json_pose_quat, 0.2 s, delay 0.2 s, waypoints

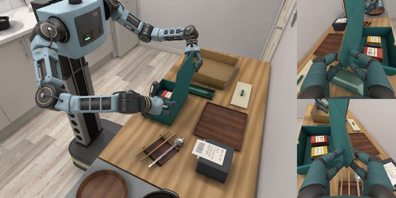R 617 -181 165, 40 76 -51, 91 -34 21, 15, tips 19 -15 131, 19 16 131, -19 14 131, -19 -15 131. L 627 146 165, 35 -78 -52, -94 -28 -21, 13, tips 19 15 131, 19 -14 131, -19 -16 131, -19 15 131. Base. Camera 810 -779 730, -33 69 -65, 90 43 0
{"right": {"position": [0.617, -0.181, 0.165], "rotation": [0.198, -0.684, -0.537, -0.452], "gripper": 0.015, "thumb": [0.019, -0.015, 0.131], "index": [0.019, 0.016, 0.131], "middle": [-0.019, 0.014, 0.131], "ring": [-0.019, -0.015, 0.131]}, "left": {"position": [0.627, 0.146, 0.165], "rotation": [0.214, 0.667, -0.559, 0.443], "gripper": 0.013, "thumb": [0.019, 0.015, 0.131], "index": [0.019, -0.014, 0.131], "middle": [-0.019, -0.016, 0.131], "ring": [-0.019, 0.015, 0.131]}, "base": [0.000, 0.000, 0.000]}

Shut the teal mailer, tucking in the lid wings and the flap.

{"right": {"rotation": [0.202, -0.687, -0.535, -0.448], "gripper": 0.005, "thumb": [0.019, -0.009, 0.131], "index": [0.019, 0.010, 0.131], "middle": [-0.019, 0.007, 0.131], "ring": [-0.019, -0.007, 0.131]}, "left": {"rotation": [0.219, 0.671, -0.557, 0.438], "gripper": 0.001, "thumb": [0.019, 0.009, 0.131], "index": [0.019, -0.007, 0.131], "middle": [-0.019, -0.008, 0.131], "ring": [-0.019, 0.008, 0.131]}}
